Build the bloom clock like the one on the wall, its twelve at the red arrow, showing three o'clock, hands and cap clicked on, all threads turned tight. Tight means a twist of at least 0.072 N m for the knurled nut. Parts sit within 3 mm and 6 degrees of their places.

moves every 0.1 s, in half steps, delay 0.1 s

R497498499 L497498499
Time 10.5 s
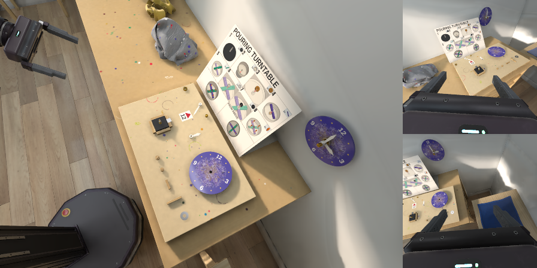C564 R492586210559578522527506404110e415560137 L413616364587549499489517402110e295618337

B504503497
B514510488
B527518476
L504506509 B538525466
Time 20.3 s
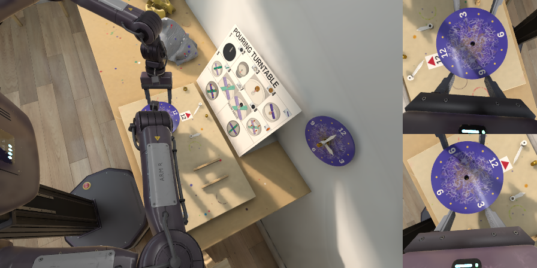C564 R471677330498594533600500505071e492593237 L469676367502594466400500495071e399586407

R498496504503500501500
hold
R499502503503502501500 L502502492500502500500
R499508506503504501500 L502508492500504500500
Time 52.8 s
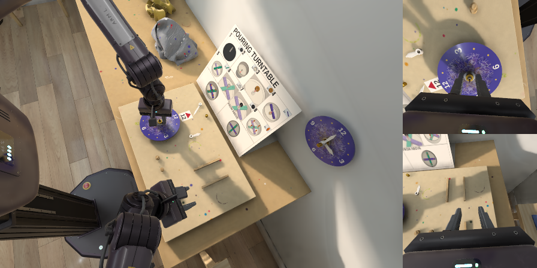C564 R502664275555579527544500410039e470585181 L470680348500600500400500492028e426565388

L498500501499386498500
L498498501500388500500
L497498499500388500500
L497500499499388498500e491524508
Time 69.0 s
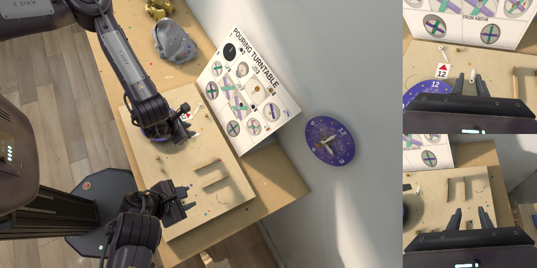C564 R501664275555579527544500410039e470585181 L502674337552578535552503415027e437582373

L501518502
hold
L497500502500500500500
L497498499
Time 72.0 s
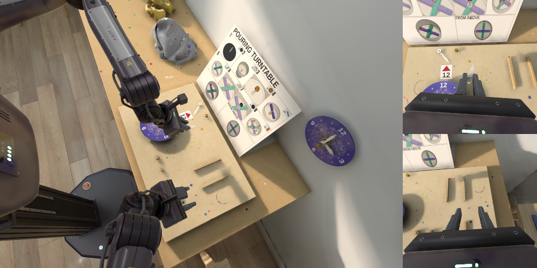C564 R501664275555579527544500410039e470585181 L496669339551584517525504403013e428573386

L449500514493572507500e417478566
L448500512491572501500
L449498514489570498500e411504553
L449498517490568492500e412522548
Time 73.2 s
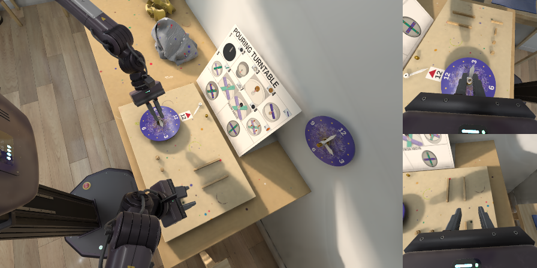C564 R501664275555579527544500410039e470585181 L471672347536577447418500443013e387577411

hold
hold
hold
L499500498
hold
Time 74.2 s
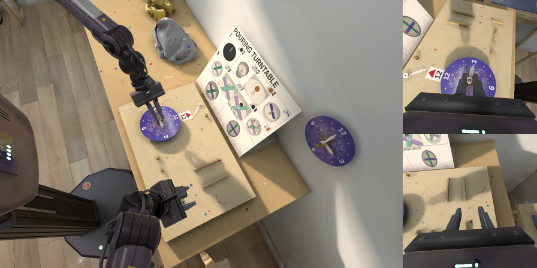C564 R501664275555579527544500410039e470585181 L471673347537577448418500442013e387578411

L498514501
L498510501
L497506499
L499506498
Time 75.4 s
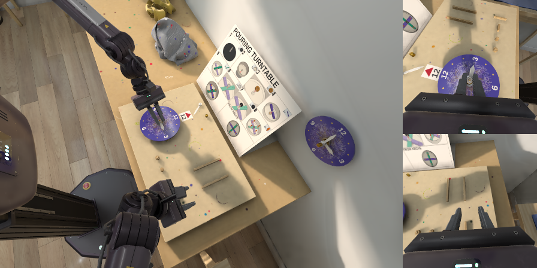C564 R501664275556579527544500410039e470585181 L471678347538576447419500442013e389580410

hold
L497512499
L497506499503500501500
L497500499
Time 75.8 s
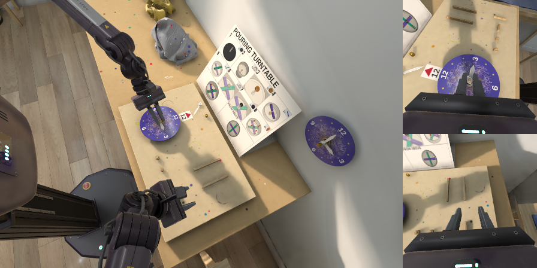C564 R501664275555579527544500410039e470585181 L471678347538576448419500442013e389581410

L497494499
hold
L497494499
hold
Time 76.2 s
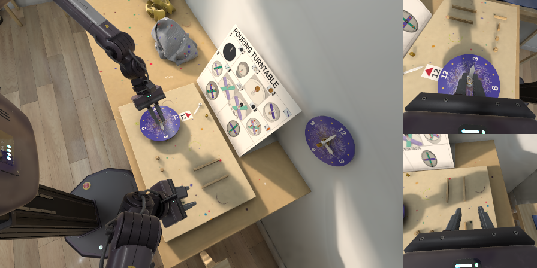C564 R502664275555579527544500410039e470585181 L471677347537577448419500442013e389580410

hold
hold
L498502501
L498504501500500500513
hold
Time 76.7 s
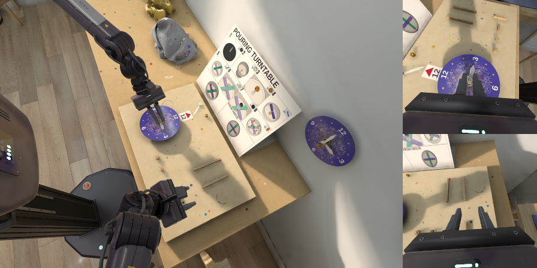C564 R501664275555579527544500410039e470585181 L471677347538577448419500442013e388580410

hold
hold
hold
hold
L496474498
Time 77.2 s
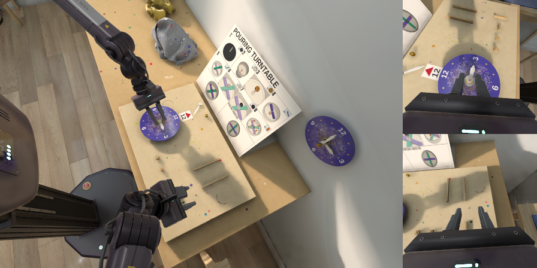C564 R501664275555579527544500410039e470585181 L471678347538577448419500442026e389580410

L503452501501502502500
L525450517507508503500
L551466534514516503500e553466487
L578488550520524506500e594466468
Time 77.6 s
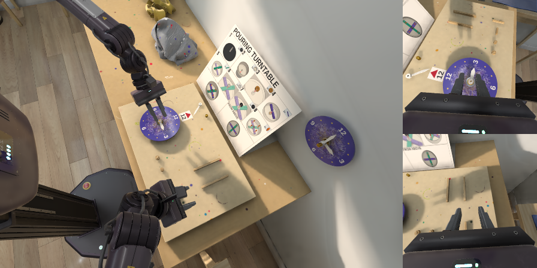C564 R501664275556579527544500410039e470585181 L473670349535578449417501444026e389577410

L591510560524528508500
L598520563524530511500
L592520562522530512500
L581514555520526509500
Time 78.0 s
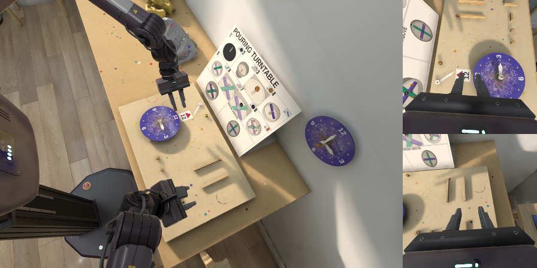C564 R502664275555579527544500410039e470585181 L492671361521588457408503462026e411571401

L568514549516524506500
L555516541513520506500
L535524525509512503500
L515526512
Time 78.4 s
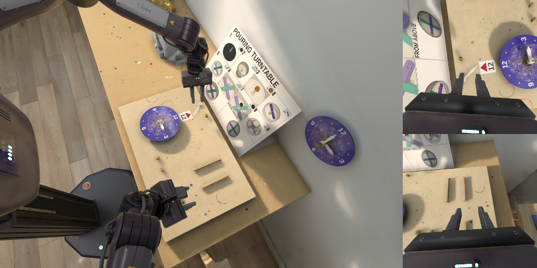C564 R501664275555579527544500410039e470585181 L508675372507593465402500480026e432575382

L500516507
L496504505
hold
L496500501500500500500
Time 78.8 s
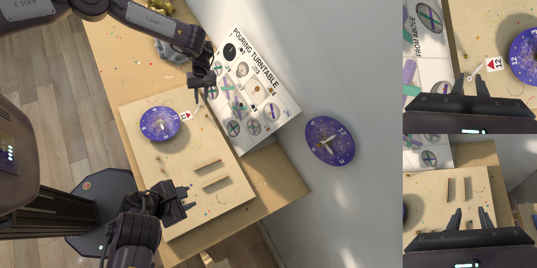C564 R501664275555579527544500410039e470585181 L511679373506594466402500482026e435579377

hold
hold
hold
hold
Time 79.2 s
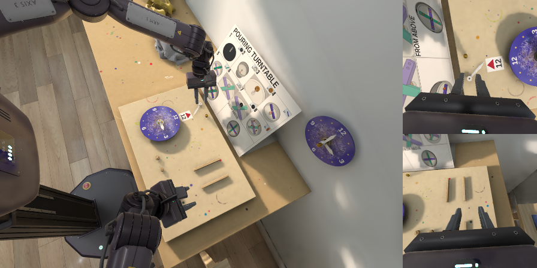C564 R502664275555579527544500410039e470585181 L511679373506594466402500482026e435579377

L494496502
L493496500
hold
hold
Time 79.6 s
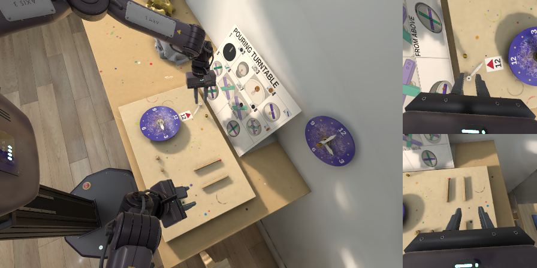C564 R501664275555579527544500410039e470585181 L511679373506594466402500482026e435579377

L497516502
L497534502500502500500
L497534499
L497522499
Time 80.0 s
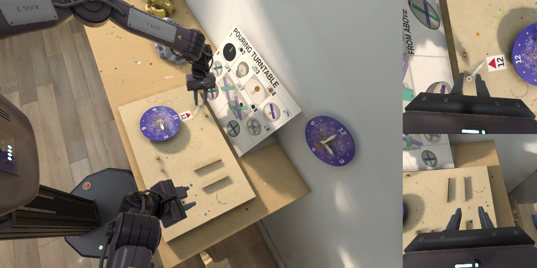C564 R501664275555579527544500410039e470585181 L511684373505594466401500483026e436582376

L496510501
hold
hold
L494498499500500500474
hold
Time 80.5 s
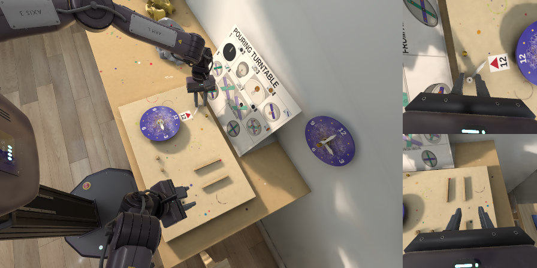C564 R501664275555579527544500410039e470585181 L511686373506594466401500483026e436585374

L496498501
hold
hold
hold
hold
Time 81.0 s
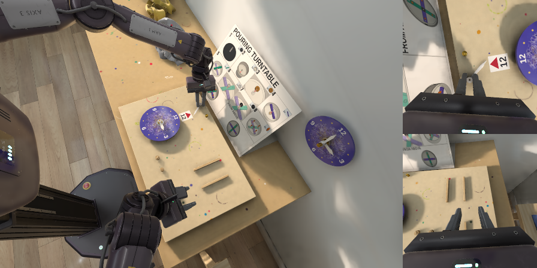C564 R502664275555579527544500410039e470585181 L511686373506594466401500483013e436585374

hold
L496474501
L496448501
L493428500500496500500
L487424494502486503500
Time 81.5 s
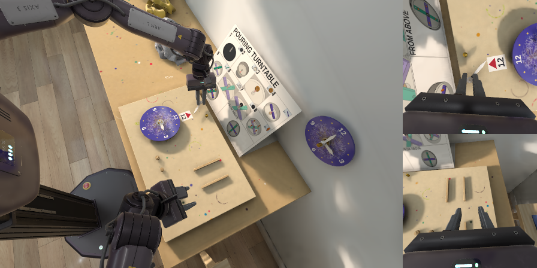C564 R502664275555579527544500410039e470585181 L511680373506594466401500483013e435580376

L472444487507460510500
L457474478513436516500
L452492474514424517500
L452498474514422515500
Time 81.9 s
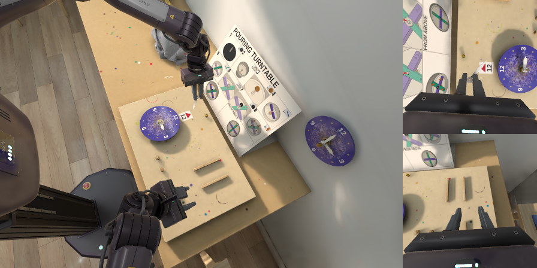C564 R501664275555579527544500410039e470585181 L506669370508596474410495456013e429569385

L452500474513420513500
L452500474513418508500
L453500476512418504500
L453500476511418502500
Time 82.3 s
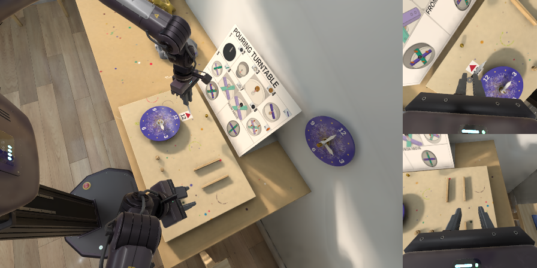C564 R501664275555579527544500410039e470585181 L496669365510599489452496412013e423569392

L453500476512418500500
L452500474511418495500
L452498474511418491500e505508497
L452498474510420489500e514506489
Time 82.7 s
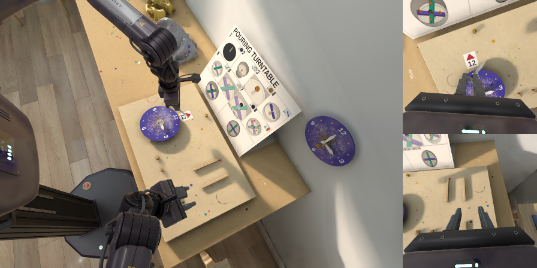C564 R501664275555579527544500410039e470585181 L486669359513599506512504401013e421572394

L454498473507420486500e522490479
L454500473508420483500e530476469
L456500476509424480500e534466461
L460504478507432481500e537468454
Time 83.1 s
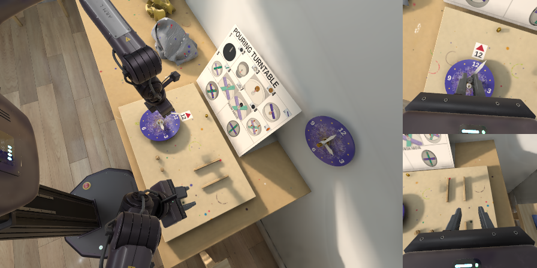C564 R501664275555579527544500410039e470585181 L476669353516597521567505426013e424570390

L472514487504456488500e528486465
L486522497503480493500
L494518502
hold
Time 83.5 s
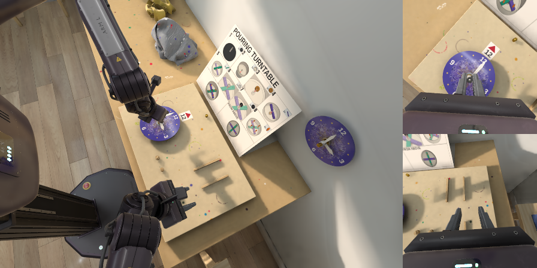C564 R501664275555579527544500410039e470585181 L471672350516594530588500452013e430567383

hold
hold
hold
hold
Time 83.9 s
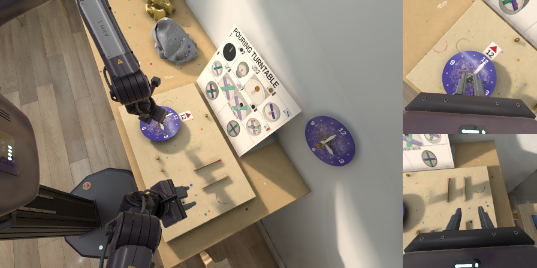C564 R502664275555579527544500410039e470585181 L470673350516594530588500453013e430567383

L500500500
L501500502
hold
hold
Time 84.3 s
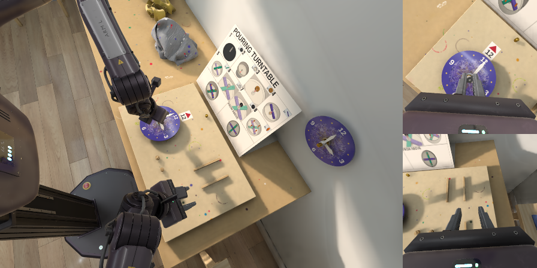C564 R501664275555579527544500410039e470585181 L471673350516594530588500453013e430567383

hold
L497506499
L496512501500504500500
L497510502
L498506501
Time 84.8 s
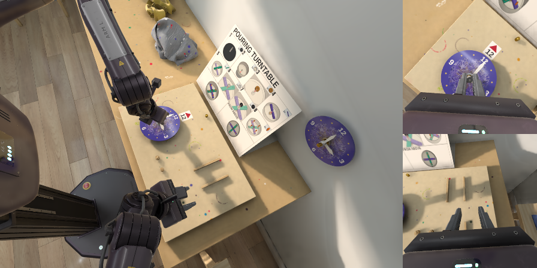C564 R501664275555579527544500410039e470585181 L471674350517594530588500452013e431568383

L497508499
L497510499
hold
hold
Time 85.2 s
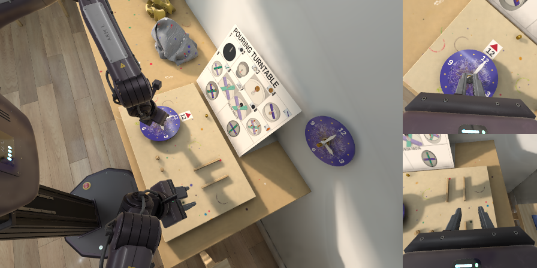C564 R501664275555579527544500410039e470585181 L471676350517594530587500451013e431569383

hold
L497506502
L497510502
L497514502
L497518502
L497522502
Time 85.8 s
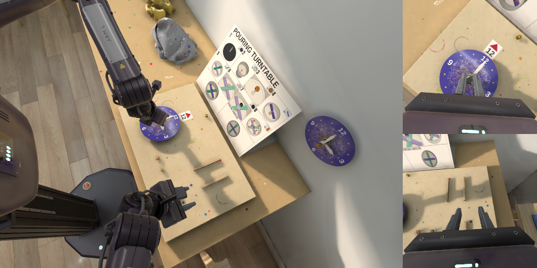C564 R501664275556579527544500410039e470585181 L471676350517594531587500451013e431570382

L498522501
L498522501
hold
L498514501
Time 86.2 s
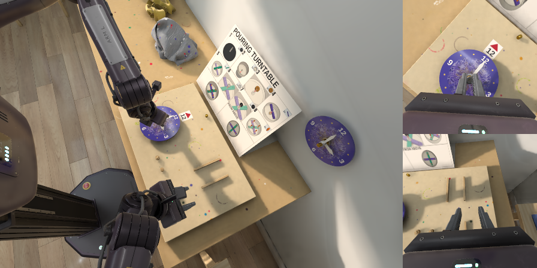C564 R501664275556579527544500410039e470585181 L471677350517593531587500451013e431570382

L497506502
L497500502
L497494502
L496492501
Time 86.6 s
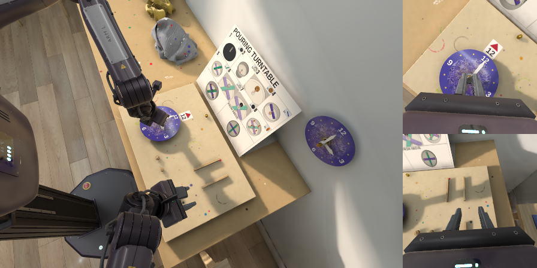C564 R502664275555579527544500410039e470586181 L471677350517594530587500451013e431570383

hold
hold
hold
L498502501
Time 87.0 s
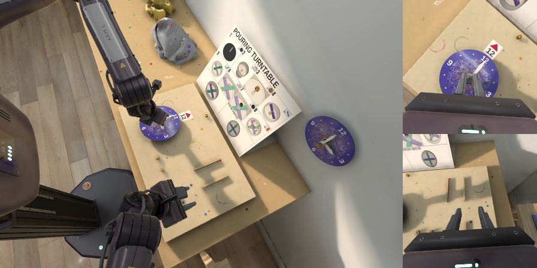C564 R502664275556579527544500410039e470585181 L471676350517594530587500451013e431570383

L498504501500500500512
hold
L497500499
hold
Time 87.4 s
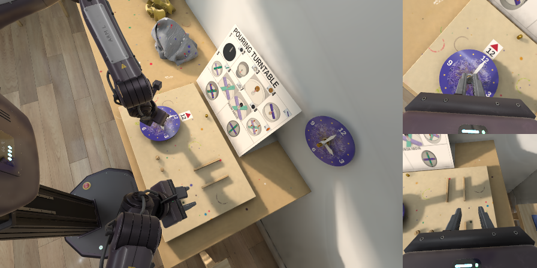C564 R502664275555579527544500410039e470585181 L471677350517594530587500451013e431570383

hold
hold
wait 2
L497476502
L502456503499502498500
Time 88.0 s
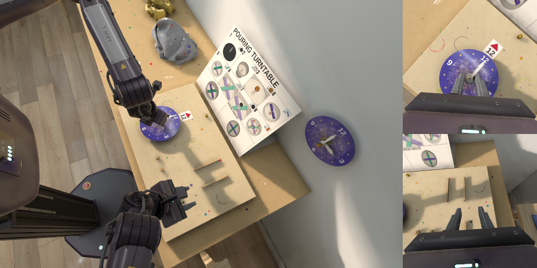C564 R501664275555579527544500410039e470585181 L471677350517594530587500451025e431570383

L534458509498520494500
L569472517501540490500e486474511
L597492525504554483500e485486514
L613508527507562478500e490498511
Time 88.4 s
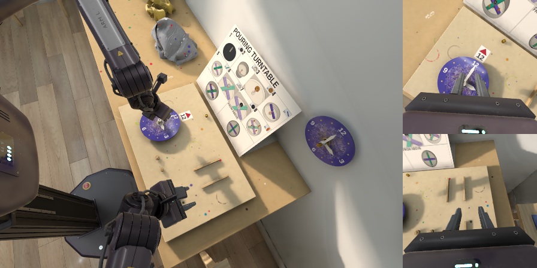C564 R501664275555579527544500410039e470585181 L479669352525593527579497439025e428564385

L616516527512564475500e491522515
L616514527516562473500e486544523
L608516527519558474500e488558522
L597518525520550475500e495556510
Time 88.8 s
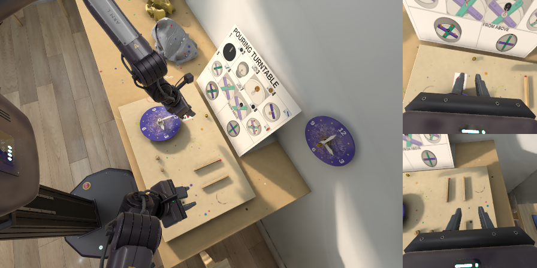C564 R502664275555579527544500410039e470585181 L504672357550585517542493409025e425568389

L560524516514532481500e497550502
L525528505506516491500e496544505
L504520499
hold
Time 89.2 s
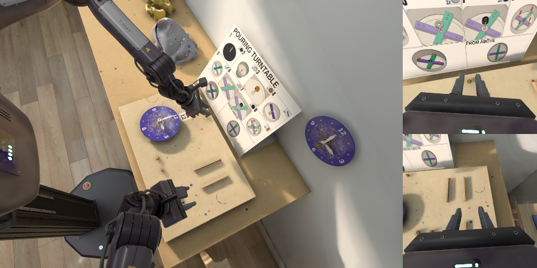C564 R502664275555579527544500410039e470585181 L519677361564576511516500401025e424578391

hold
hold
hold
hold
L498516501
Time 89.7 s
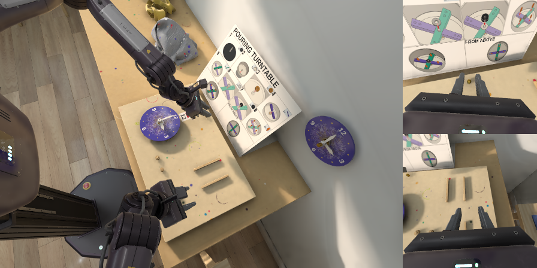C564 R501664275555579527544500410039e470585181 L519678361564576510516500401025e424579391

L498532501
L498532501501500497500
L498522501
hold
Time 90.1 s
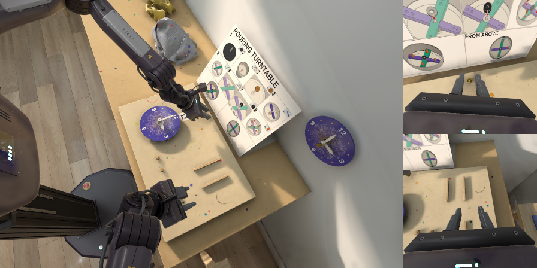C564 R502664275555579527544500410039e470585181 L519683361564576510516500401025e425583389

hold
L497498499
L497498499500500500475
hold
L498498501
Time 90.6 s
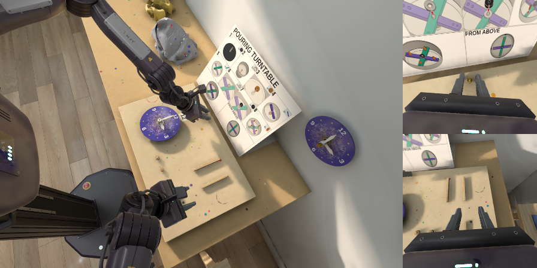C564 R501664275555579527544500410039e470585181 L519685361565576511516500401025e425584389

hold
hold
hold
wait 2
L496476501
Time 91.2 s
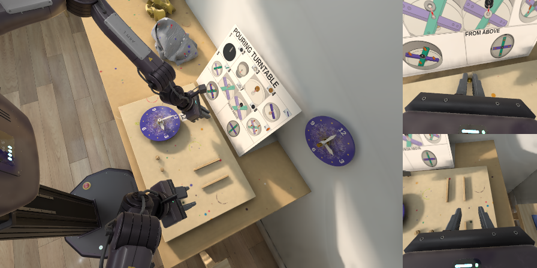C564 R501664275555579527544500410039e470585181 L519685361565576511516500401011e425584389

L496450501
L493430500
L482424498
L447444489
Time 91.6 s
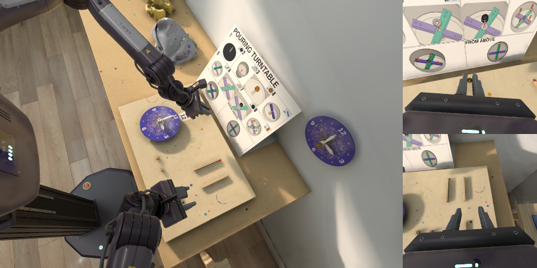C564 R502664275555579527544500410039e470585181 L519676361565575510516500401011e423579392

L415472479498502501500e464476533
L397492474e457482530
L393498474500504500500e457490530
L394502473e456502528
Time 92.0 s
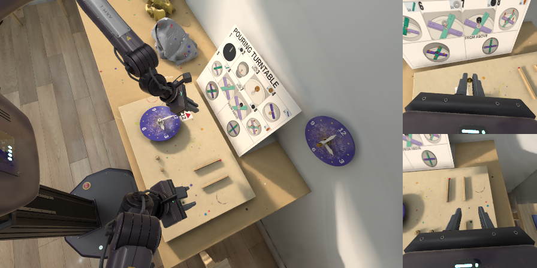C564 R501664275555579527544500410039e470585181 L503668357565576509515499401011e415572399

L394504473e449522531
L397502474500502500500e445524529
L407504477500504500500e446522523
L438514485e460528516
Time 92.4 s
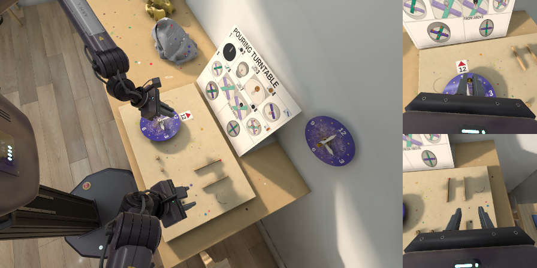C564 R501664275555579527544500410039e470585181 L480668351565576508513500401011e403575405

L470522494e481526508
L491516497
hold
hold
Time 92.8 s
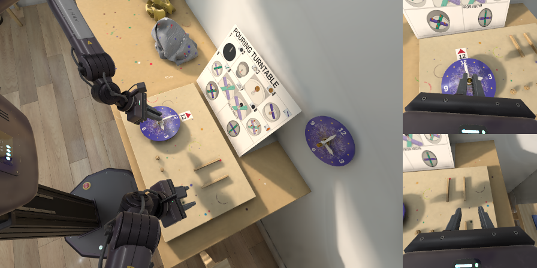C564 R501664275555579527544500410039e470585181 L472671349565576508512500401011e398579408

hold
L497502499
L498506501e494514502
L500506500e492518503
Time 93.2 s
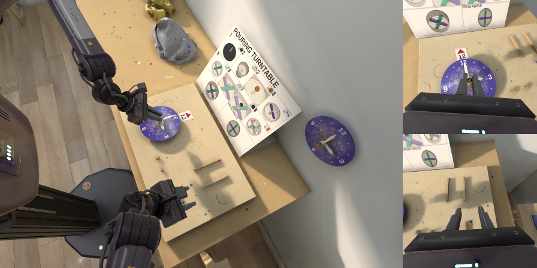C564 R501664275555579527544500410039e470585181 L472672349565576508512500401011e398579408

L498504501e492514503
L498502501
L498502501
L497504499
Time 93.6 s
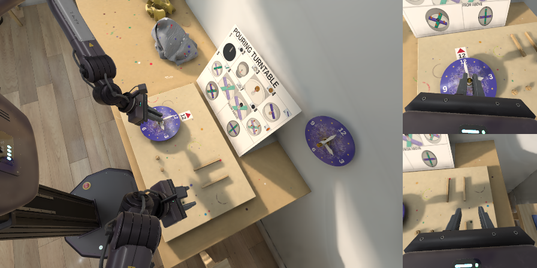C564 R501664275555579527544500410039e470585181 L472673349565576508512500401011e396582408

L497504499
hold
hold
L497506499
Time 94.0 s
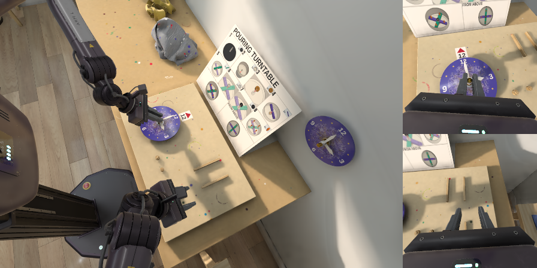C564 R501664275555579527544500410039e470585181 L472674349565575508512500401011e396583408

L497512499
L497516499
L497522499
hold
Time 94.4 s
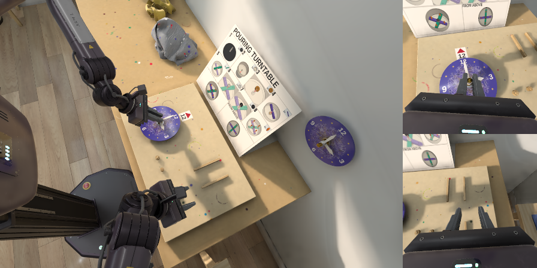C564 R501664275556579527544500410039e470585181 L472674349566575508512500401011e396583408

L496516501
L496510501
L496504501
L496498501
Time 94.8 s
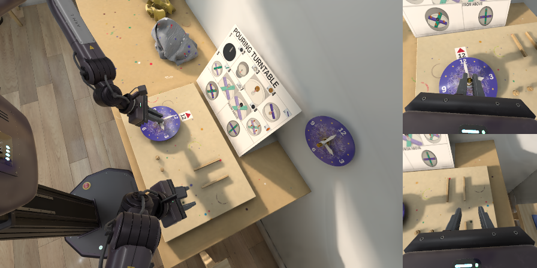C564 R501664275555579527544500410039e470585181 L472674349566575508512500401011e397583408

L496492501
hold
hold
hold
